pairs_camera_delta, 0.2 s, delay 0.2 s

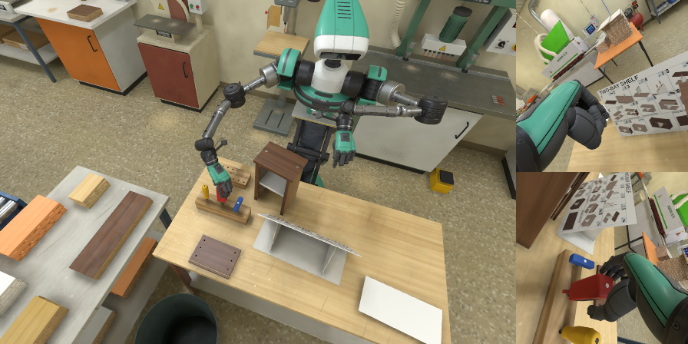R -166 73 1191, -15 72 67, 76 52 -39, 65, tips 15 7 124, 21 87 126, 4 87 125, -13 87 122, -27 89 109. L 308 -28 1041, -5 81 58, 8 -58 81, 0, tips 21 -44 80, 18 -48 125, 6 -44 75, -10 -40 66, -22 -39 60. Base. Camera 1209, 3 -60 -80

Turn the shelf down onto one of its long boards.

R: position x=+16 y=-50 z=-48 rotation rx=-2.4 ry=-0.6 rz=+0.3 grip=-1 thumb thumb_x=+0 thumb_y=+0 thumb_z=+0 index index_x=+0 index_y=+0 index_z=+0 middle middle_x=+0 middle_y=+0 middle_z=+0 ring ring_x=+0 ring_y=+0 ring_z=+0 little little_x=+0 little_y=-1 little_z=+0 | L: position x=+0 y=+0 z=+0 thumb thumb_x=+1 thumb_y=+0 thumb_z=+0 index index_x=+0 index_y=+1 index_z=+0 middle middle_x=+0 middle_y=+0 middle_z=+0 ring ring_x=+0 ring_y=+0 ring_z=+0 little little_x=+0 little_y=+0 little_z=+0 | base forward=+0 left=+0 turn_left=+0.0
